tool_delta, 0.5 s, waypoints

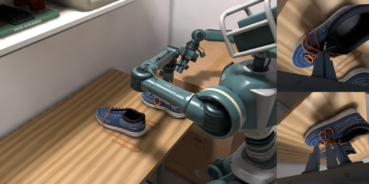R 199 747 1260, -48 80 -37, 49 -10 -86, 14. L 119 792 1156, -11 99 1, -9 0 -100, 2. Base. Camera 919, -2 57 82, 100 3 0

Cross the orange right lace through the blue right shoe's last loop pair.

R500500500 L504503504494480478498 B500500500
